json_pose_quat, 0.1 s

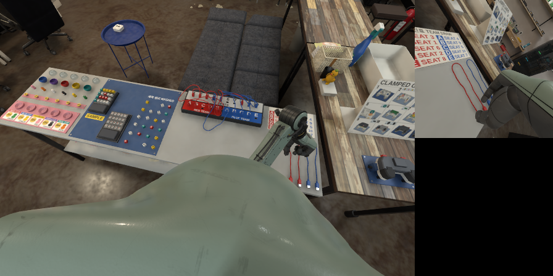R 472 -296 138, -26 4 -97, 31 -94 -12, 11, tips 19 35 148, 20 78 150, 8 52 90, -13 48 80. Base. Camera 92 15 847, 46 10 -88, 23 -97 0
{"arm": {"position": [0.472, -0.296, 0.138], "rotation": [0.039, -0.978, -0.163, 0.125], "gripper": 0.011, "thumb": [0.019, 0.035, 0.148], "index": [0.020, 0.078, 0.150], "middle": [0.008, 0.052, 0.090], "ring": [-0.013, 0.048, 0.080]}, "base": [0.000, 0.000, 0.000]}

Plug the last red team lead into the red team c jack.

{"arm": {"position": [0.428, -0.320, 0.113], "rotation": [0.020, -0.982, -0.079, 0.168], "gripper": 0.012, "thumb": [0.019, 0.035, 0.149], "middle": [0.007, 0.052, 0.090]}}
